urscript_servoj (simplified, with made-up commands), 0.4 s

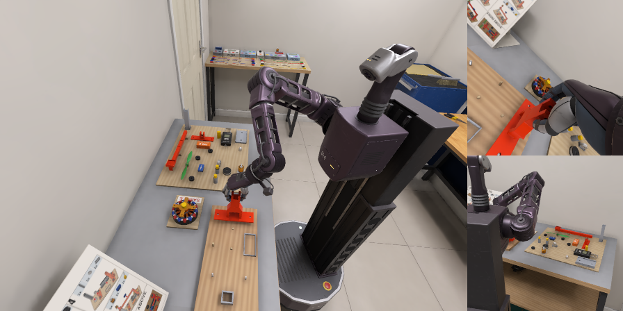R joints 118 3 -123 110 72 -72 124, 473 47 1004, 1 -2 -100, 97 -25 1, 26, tips 13 19 105, 19 58 105, 5 58 105, -8 36 47, -18 35 43. Torso joints 684. Base. Camera 591 496 1614, -17 -73 -66, -98 19 4
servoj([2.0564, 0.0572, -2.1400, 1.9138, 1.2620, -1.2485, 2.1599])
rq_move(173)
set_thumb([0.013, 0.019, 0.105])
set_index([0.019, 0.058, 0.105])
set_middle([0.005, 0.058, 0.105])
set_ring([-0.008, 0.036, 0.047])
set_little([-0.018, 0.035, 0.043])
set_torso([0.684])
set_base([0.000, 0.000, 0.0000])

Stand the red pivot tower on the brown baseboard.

servoj([2.0527, 0.0549, -2.1420, 1.9154, 1.2575, -1.2494, 2.1660])
rq_move(220)
set_thumb([0.014, 0.037, 0.100])
set_index([0.019, 0.048, 0.103])
set_middle([0.005, 0.050, 0.102])
set_ring([-0.008, 0.035, 0.047])
set_base([0.000, 0.000, -0.0002])
